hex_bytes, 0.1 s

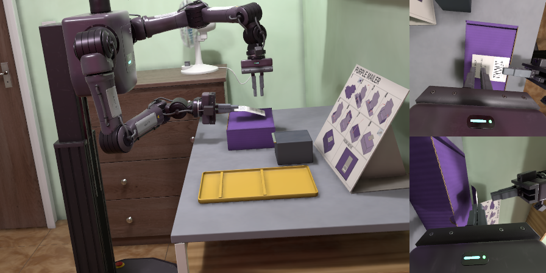R 71 452 1828, 99 7 -8, 7 -100 -1, 0. L 158 401 1820, -2 98 -21, -100 0 8, 12. Base. Camera 567, -3 29 96, 100 9 0

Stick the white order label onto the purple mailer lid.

7FA7B47FF800800800FFF7CF7F98F2800800800E3F800800800
